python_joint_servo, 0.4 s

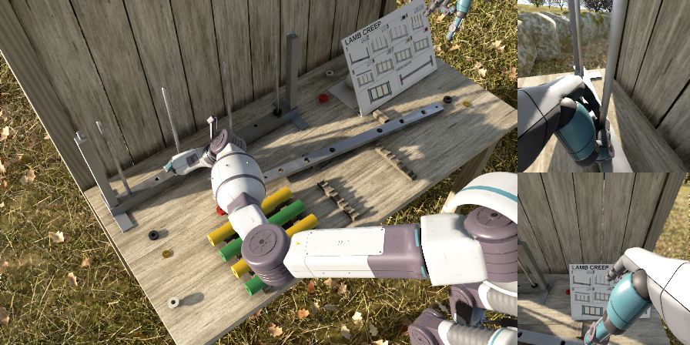R joints 139 87 -98 124 78 -59 70, 647 -373 406, 15 45 -88, 94 -33 -1, 73, tips 22 -7 153, 21 120 156, 8 54 94. L joints 87 40 -71 69 19 -68 134, 973 425 48, 56 -9 -82, -16 -99 0, 13, tips 24 -33 134, 26 -80 136, 9 -55 82. Torso joints 421. Base. Camera -1 826 1326, 49 -36 -80, -63 -78 -4
right.servo_j([2.424, 1.523, -1.718, 2.165, 1.359, -1.025, 1.226])
right.gripper.move(0.073)
right.move_thumb(0.022, -0.007, 0.153)
right.move_index(0.021, 0.120, 0.156)
right.move_middle(0.008, 0.054, 0.094)
left.servo_j([1.524, 0.706, -1.244, 1.205, 0.330, -1.191, 2.342])
left.gripper.move(0.013)
left.move_thumb(0.024, -0.033, 0.134)
left.move_index(0.026, -0.080, 0.136)
left.move_middle(0.009, -0.055, 0.082)
torso.move(0.421)
base.move(0.000, 0.000, 0.000)

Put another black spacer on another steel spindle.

right.servo_j([2.270, 1.493, -1.806, 1.867, 1.825, -0.774, 0.429])
right.gripper.move(0.051)
right.move_thumb(0.022, 0.011, 0.153)
right.move_index(0.021, 0.106, 0.155)
right.move_middle(0.008, 0.054, 0.093)
left.servo_j([1.520, 0.711, -1.244, 1.211, 0.330, -1.192, 2.343])
left.gripper.move(0.020)
left.move_thumb(0.024, -0.027, 0.135)
left.move_index(0.025, -0.086, 0.136)
torso.move(0.423)
